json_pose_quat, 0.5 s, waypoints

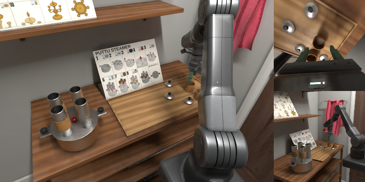R 570 -297 115, 0 0 -100, 60 -80 0, 73. Base. Camera -124 322 703, 73 -27 -63, -35 -94 -1
{"arm": {"position": [0.570, -0.297, 0.115], "rotation": [0.001, -0.948, -0.317, 0.000], "gripper": 0.073}, "base": [0.000, 0.000, 0.000]}

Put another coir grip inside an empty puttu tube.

{"arm": {"position": [0.569, -0.295, 0.053], "rotation": [-0.001, -0.950, -0.313, 0.000]}}
